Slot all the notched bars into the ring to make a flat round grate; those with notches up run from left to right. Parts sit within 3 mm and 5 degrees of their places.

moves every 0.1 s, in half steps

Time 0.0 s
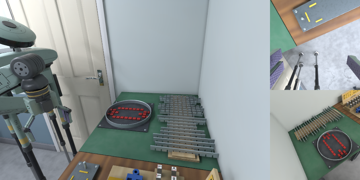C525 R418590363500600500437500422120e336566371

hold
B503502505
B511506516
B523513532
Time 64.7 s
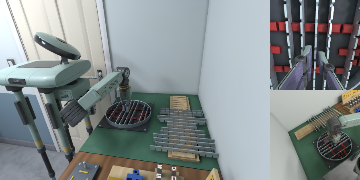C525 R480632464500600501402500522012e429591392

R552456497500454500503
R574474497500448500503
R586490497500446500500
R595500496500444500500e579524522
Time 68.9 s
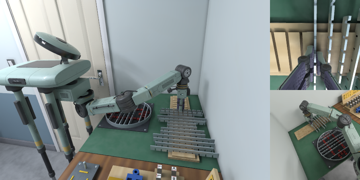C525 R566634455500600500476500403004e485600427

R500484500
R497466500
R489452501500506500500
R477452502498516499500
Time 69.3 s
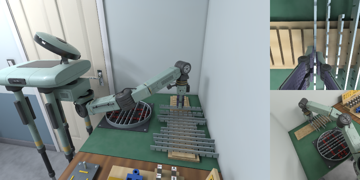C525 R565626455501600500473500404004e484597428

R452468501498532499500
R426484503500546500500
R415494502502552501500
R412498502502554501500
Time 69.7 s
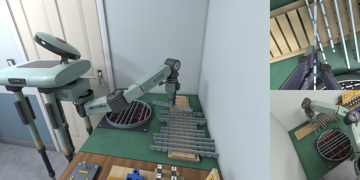C525 R550623456502600499443500418004e475593418

R414498503502554501500
R411500503500556503500
R411500503500556503500e436474462
R414500503502554501500
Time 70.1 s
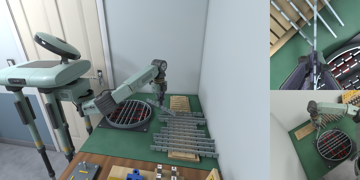C525 R531624457501600499415500448004e462590408

R411498503500554500500
R414500503500554503500
R412500505500556503500e446496471
R415500504502554501500e449504470
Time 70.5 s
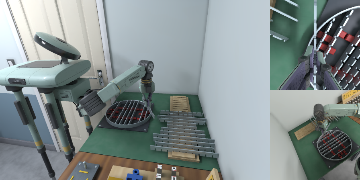C525 R512624458501600498401501485004e448585402

R422500502502554501500e451502474
R433502501500552503500e463508479
R452508501500544503500e476508485
R474510499500532500500
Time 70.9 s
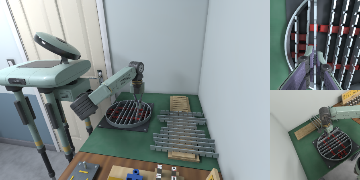C525 R500625458500600498402500520004e439587397

R489506501500518500500
hold
hold
hold
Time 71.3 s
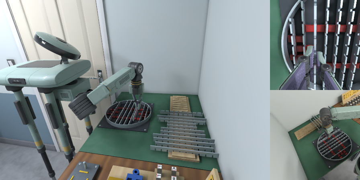C525 R499625459500600498403500525004e438586397

R502510501503500500500
R500522503504500501500
R502526501
R500524500
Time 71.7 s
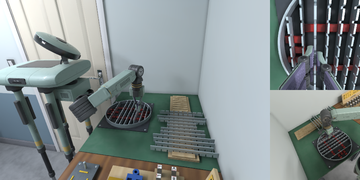C525 R499629459499600500403499525004e438588396

R500524500
R500524500
R500520500
R500514500501500498510
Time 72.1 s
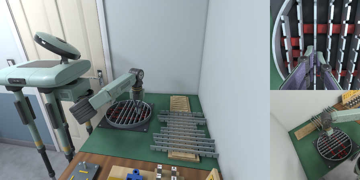C525 R499635459499600500403499525004e438590395

R500508500501500498506
hold
hold
hold
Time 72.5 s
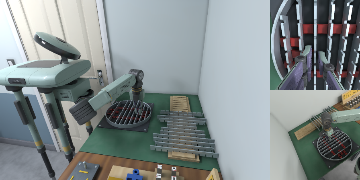C525 R499636459500600501403500525012e438591394

hold
hold
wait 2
R500478500500494500500
R503456503500486500500
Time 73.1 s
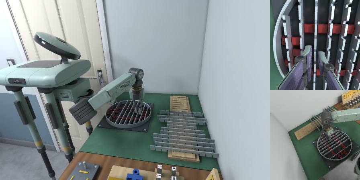C525 R499632459500600501402500522012e438591394

R519450508500472500500
R537456518499456502503
R556472526499448502500
R567488533500444500500
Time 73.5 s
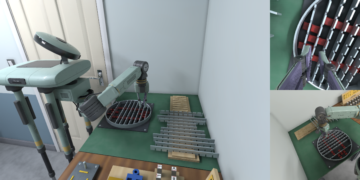C525 R509624463499600500401499489015e448590399

R571500534500446500500
R571502534501448498500
R571502534501446498500
R571504534501446498500
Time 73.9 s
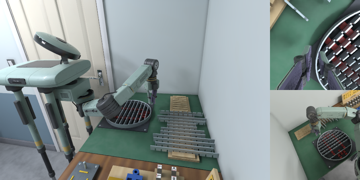C525 R524625470498600501413499451015e465594407

R571504534498446499500
R571502534500446497500
R571502534501446498500
R570504532501448498500
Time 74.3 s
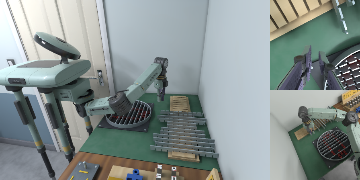C525 R539625477498600501440500420015e477597418

R567504533501446498500e539498556
R558504528500448497500e526484550
R544504519500458497500e516486537
R529506512500470497500
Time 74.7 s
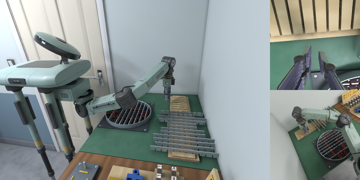C525 R550626482498600500467500405015e484596429

R513504506501484498500
hold
hold
R501500498498500499500
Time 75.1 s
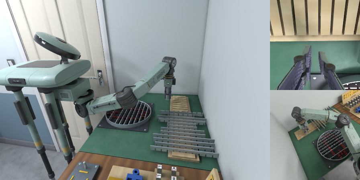C525 R551626483499600501474500403015e485596430

hold
R500500500
B500495500
B500488501
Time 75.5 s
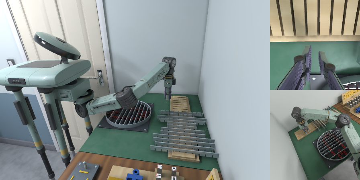C525 R551627482499600500475500403015e485596430

B500479502
B500472502
B501467502
B501464503
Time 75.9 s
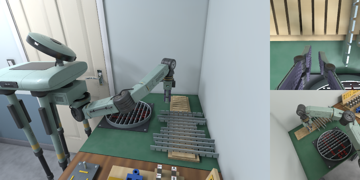C525 R548626471499600500475500403015e483596420

B501462503
B501463503
B501468502
B501472502
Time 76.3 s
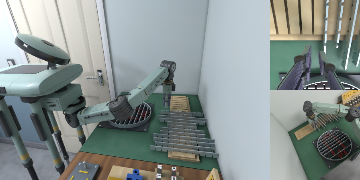C525 R545626459499600500476500403015e479596406

B501479502
B500487501
hold
hold
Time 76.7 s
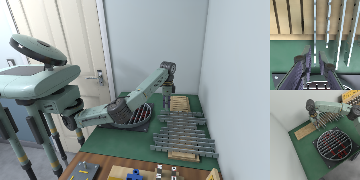C525 R544626453499600500476500403015e478596400

hold
hold
hold
hold
R521502494
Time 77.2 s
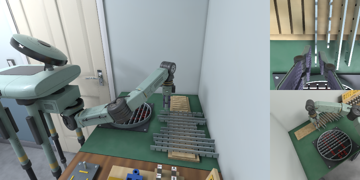C525 R544626454499600500476500403015e478596400

R546502489
R565504484
R575506482500500497500
R571512481
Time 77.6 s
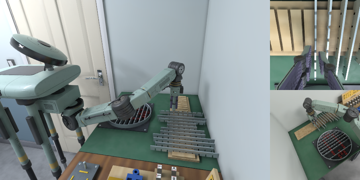C525 R556627450499600500476500403015e483597409

R558518484
R537526490
R515530497
R503520500
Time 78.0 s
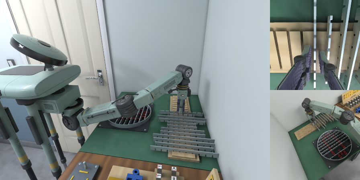C525 R565632448499600500476500403015e486600415

R500510500
hold
hold
hold
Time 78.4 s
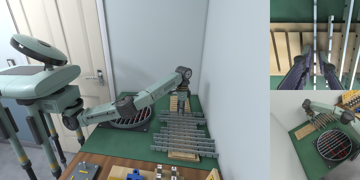C525 R565634448500600500476500403015e486600414

R500500500500500500485
hold
hold
hold
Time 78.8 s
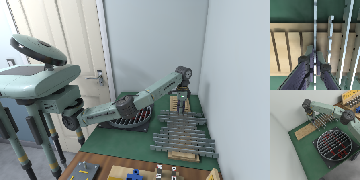C525 R565634448500600500476500403004e486600414

hold
hold
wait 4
R502500501
hold
